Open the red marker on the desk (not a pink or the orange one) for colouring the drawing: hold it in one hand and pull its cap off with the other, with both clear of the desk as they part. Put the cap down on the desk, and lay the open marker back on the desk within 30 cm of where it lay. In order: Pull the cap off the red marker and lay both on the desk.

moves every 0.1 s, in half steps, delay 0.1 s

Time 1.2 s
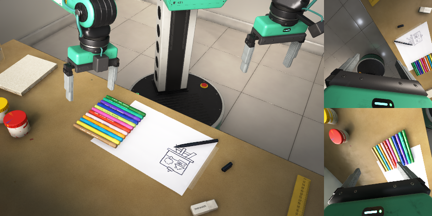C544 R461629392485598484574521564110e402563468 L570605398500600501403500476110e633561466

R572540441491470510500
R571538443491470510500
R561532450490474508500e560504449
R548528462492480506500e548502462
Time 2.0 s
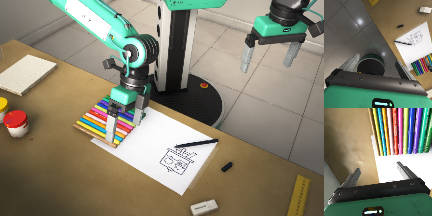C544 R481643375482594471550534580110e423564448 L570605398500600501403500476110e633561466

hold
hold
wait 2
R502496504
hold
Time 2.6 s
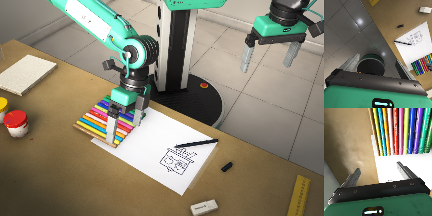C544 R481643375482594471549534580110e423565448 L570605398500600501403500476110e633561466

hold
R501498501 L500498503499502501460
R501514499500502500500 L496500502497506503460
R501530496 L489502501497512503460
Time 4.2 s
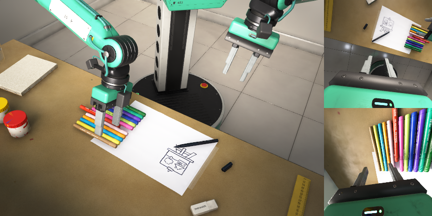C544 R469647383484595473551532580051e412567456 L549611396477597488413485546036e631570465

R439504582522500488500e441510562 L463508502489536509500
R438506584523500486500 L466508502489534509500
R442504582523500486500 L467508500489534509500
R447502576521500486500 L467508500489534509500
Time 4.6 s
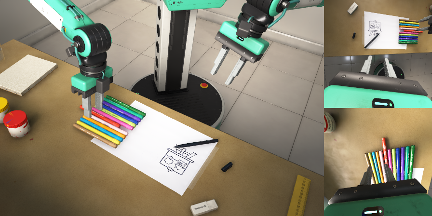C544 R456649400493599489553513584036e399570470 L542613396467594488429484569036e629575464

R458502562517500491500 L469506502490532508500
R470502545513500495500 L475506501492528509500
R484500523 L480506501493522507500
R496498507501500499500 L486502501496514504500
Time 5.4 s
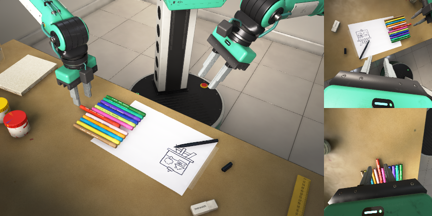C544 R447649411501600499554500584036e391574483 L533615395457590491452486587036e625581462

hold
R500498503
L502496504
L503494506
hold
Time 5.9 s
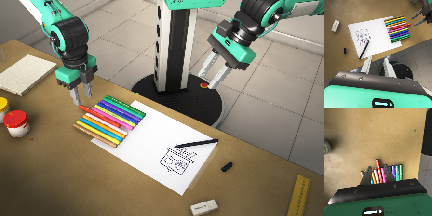C544 R447649412500600499554500584036e391574483 L533615395457590491452486587036e625581462

hold
hold
R501512501501500501500
R501524501
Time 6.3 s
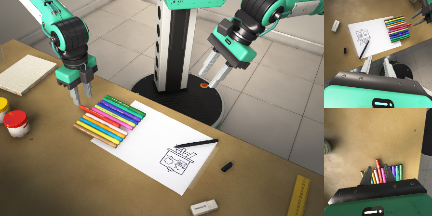C544 R447650412500600499554500584036e391574483 L534615396457590491452486587036e626581463

R501530501
R502526504
R502522504
R503516503
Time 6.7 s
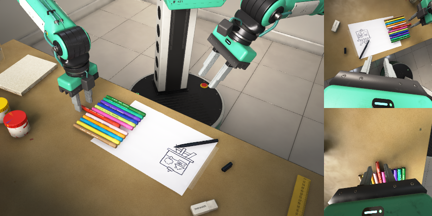C544 R447656412500600500554500584036e391575482 L534615396457590491452486587036e626581463

R501508501
hold
hold
R501496501500500500464
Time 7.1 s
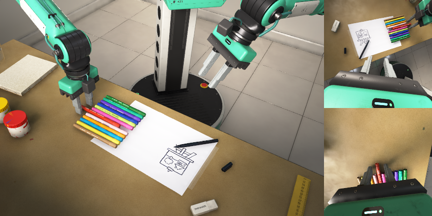C544 R447658412500600500554500584036e392575481 L534615396457590491452486587036e626581463

hold
hold
hold
hold
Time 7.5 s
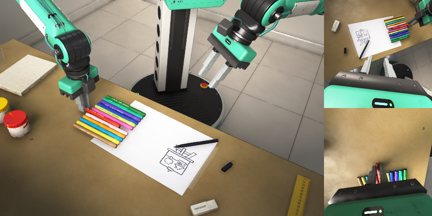C544 R448658412500600500554500584011e392575481 L534615396457590491452486587036e626581463

hold
R500476503 L494500503497506500500
R504454501 L487502502494514503500
R522444496500492500500 L479504502493522505500
R543442488500484500500 L473506503493528507500
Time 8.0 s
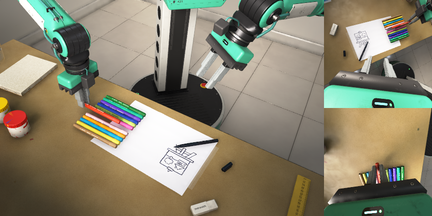C544 R448652411500600500553500585011e391574482 L531615396455589492458488590036e625581462

R567446480500476500500e534470450 L469508502492532509500
R579450475500472500500e545466438 L469508502489534509500e470518494
R584450473500468500500 L470506503489534509500e471512496
R584452476500468500500 L468504503489534509500
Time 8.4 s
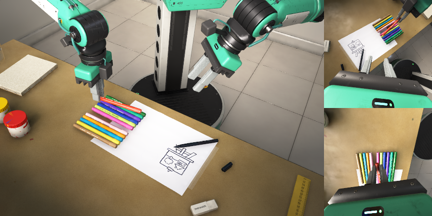C544 R463641406500600500536500593011e397569473 L525617395449586498482492598036e620586461

R581456476500470500500 L469508504490532508500
R574460478500474500500 L472508504490528508500
R559466483499478499500 L479504502492522506500
R542476489499484499500 L486502504495516506500
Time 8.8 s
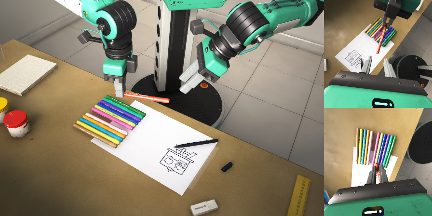C544 R479632401500600501516499599011e408563461 L518619396444583504505498600036e613588460

R522486496 L493500505497508503500
hold
hold
hold
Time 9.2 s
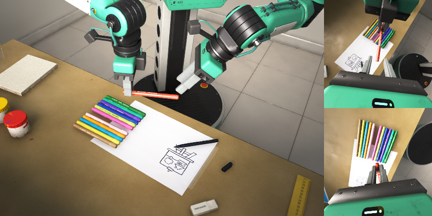C544 R483630399500600500511500599011e412562458 L517620396443582506511500599036e611590460

L492512503
L483528506
L479536508
L482532508
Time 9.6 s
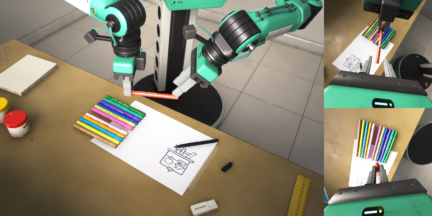C544 R483630399500600500511500599011e412562458 L514624397443582506511500599036e609591460

L485526508
L489518506
L494508503
hold
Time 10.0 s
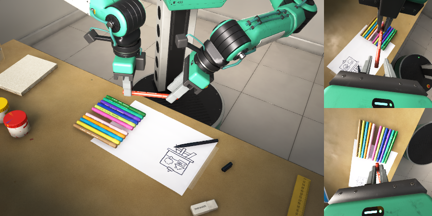C544 R483630399500600500511500599011e412562458 L511629397443582506511500599036e607595461

hold
L502498504500500500464
hold
hold
hold
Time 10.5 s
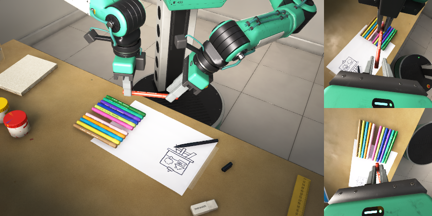C544 R483630399500600500511500599011e412562458 L511630397443582506511500599015e607595461

hold
hold
L518498501e508496500
L537498498e524492500
L549496496e530498503
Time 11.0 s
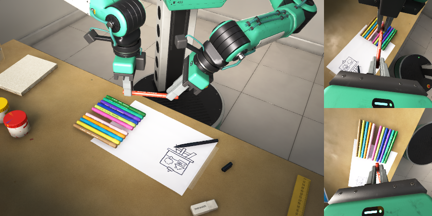C544 R483630399501600500510499599011e412562458 L511630397443582506511500599011e608595461

L548496498
L544498499
L540498498
L524498500
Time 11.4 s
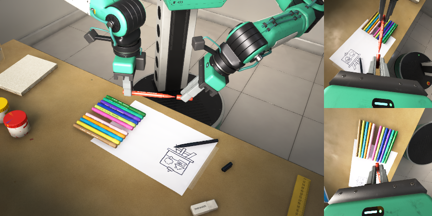C544 R483630399500600500511500599011e412562458 L521630396443582506511500599011e615595462

hold
hold
hold
R485502505499492501500 L519506491500494500500
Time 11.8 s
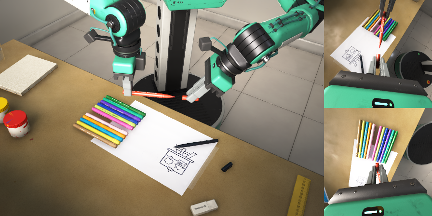C544 R483630399500600500511500599011e412562458 L524630396443582506511500599011e617595462

R464508507499484501500 L541514478500486500500
R442516510500474500500 L562524464500476500500
R425520511500468500500e458520540 L574530457499472499500
R416522513500464500500e456520546 L585536450500468500500
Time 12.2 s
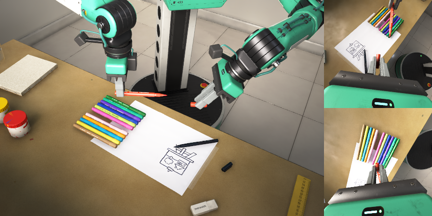C544 R476632400500600500499500600011e407564462 L532633391443582501501500600011e622597463

R412524514499464501500e459518549 L589536449499466501500
R412526514499464501500 L591538447499466501500e533514511
R413524513499462501500 L589540449499466499500e526510510
R410522513499462501500 L578540455499470499500e515512508
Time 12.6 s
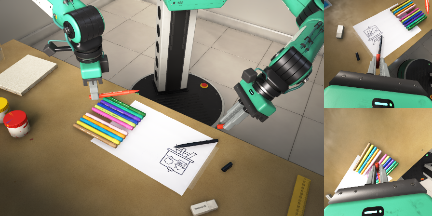C544 R457638403500600500473500596011e397569474 L550642379444582487477500597011e631601466

R410524513499462501500 L562546464500476500500e505518507
R410526513500462500500 L537548480500486500500
R411526511500462500500 L515548495
R423530511499466501500 L503534500
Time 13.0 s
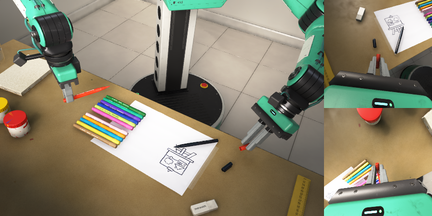C544 R437644406500600500446500584011e390574485 L563651371447582477460500592011e633604468

R441534509499474501500 L500520503500500500514
R468540506499486501500 L502508504
R487544505
R497536503 L501498501
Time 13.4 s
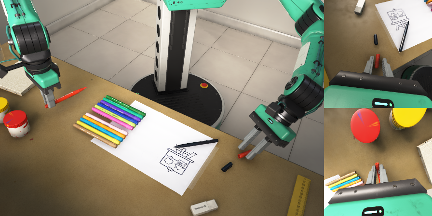C544 R424652407500600500431500573011e387577491 L564657371448582477460500592025e632607468

R501522501500500500500
R501508501
hold
hold
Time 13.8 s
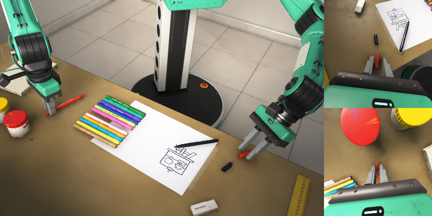C544 R423658407500600500431500572011e387578490 L564657371448582477460500592025e632607468

hold
hold
hold
R504498501
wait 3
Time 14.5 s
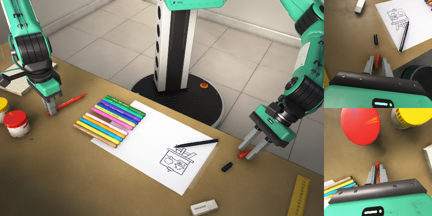C544 R424658407500600500431500572011e387578490 L564657371448582477460500592025e632607468

R500498503499500501514
hold
hold
R501498501
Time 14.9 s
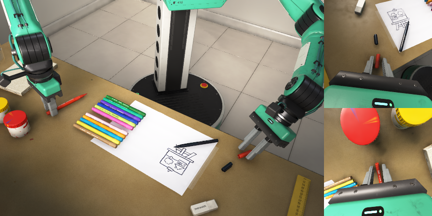C544 R424658407500600500431500572025e387578490 L564657371448582477460500592025e632607468

R501486501 L503486503
R501466501 L506466505
R502444507500500500525 L515446511497500500525
R506426514 L528434514
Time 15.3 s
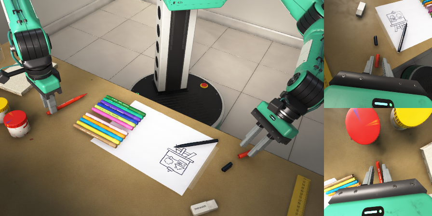C544 R424654407500600500431500572025e387578490 L564653371448582477460500592025e633605468

R510418522 L535426518500500500500e536464505
R513416528 L539424519e537460507
R513426528 L536434519
R511442524 L529450516
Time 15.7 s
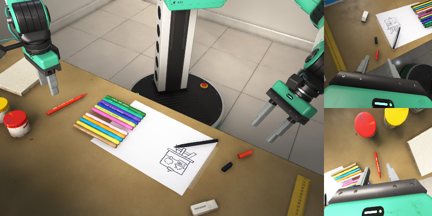C544 R426637412500600499431500572050e385578495 L572638375448582476460501591050e642598470

R506464514 L519466509
R502484507
hold
hold
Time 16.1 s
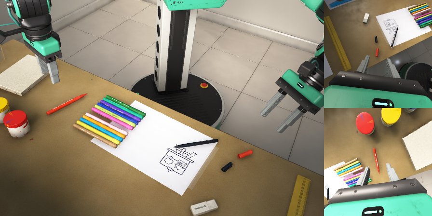C544 R427631414500600500431500572050e384578497 L575632376448582477460500592050e646595472

L502498504
hold
hold
hold
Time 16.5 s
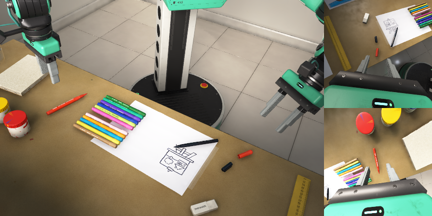C544 R427631414500600500431500572050e384578497 L575632376448582477460500592050e647596472

hold
hold
hold
hold
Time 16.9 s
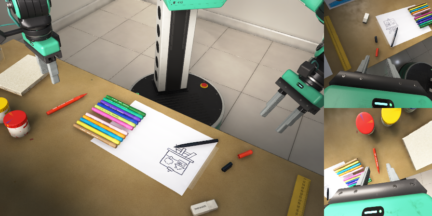C544 R427631414500600500431500572050e384578497 L575632376448582477460500592050e647596472

hold
hold
hold
hold
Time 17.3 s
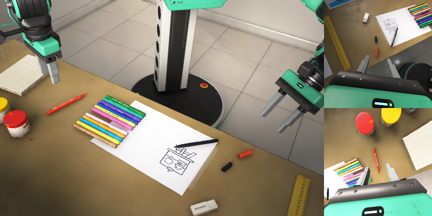C544 R427631414500600500431500572050e384578497 L575632376448582477460500592050e647596472

done
